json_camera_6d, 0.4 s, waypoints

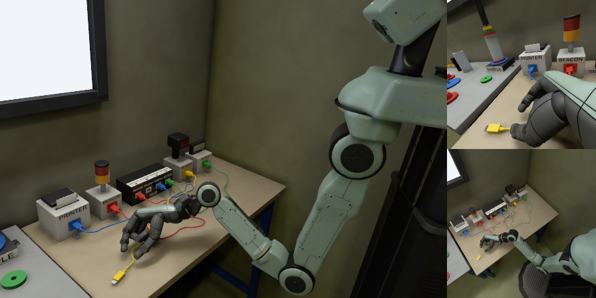R -254 280 873, -43 83 -35, -87 -28 39, 14, tips 19 33 148, 21 80 150, 8 52 89, -13 49 80. Base. Camera 666, 10 -91 -40
{"arm": {"position": [-0.254, 0.280, 0.873], "rotation": [-0.229, -0.476, -0.849, -0.874, -0.283, 0.395], "gripper": 0.014, "thumb": [0.019, 0.033, 0.148], "index": [0.021, 0.080, 0.150], "middle": [0.008, 0.052, 0.089], "ring": [-0.013, 0.049, 0.080]}, "base": [0.000, 0.000, 0.000]}

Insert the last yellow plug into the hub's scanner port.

{"arm": {"position": [-0.247, 0.288, 0.875], "rotation": [-0.173, -0.452, -0.875, -0.916, -0.252, 0.311], "gripper": 0.015, "thumb": [0.019, 0.033, 0.148], "index": [0.020, 0.080, 0.150], "middle": [0.008, 0.053, 0.089], "ring": [-0.013, 0.049, 0.079]}, "base": [0.000, 0.000, -0.001]}
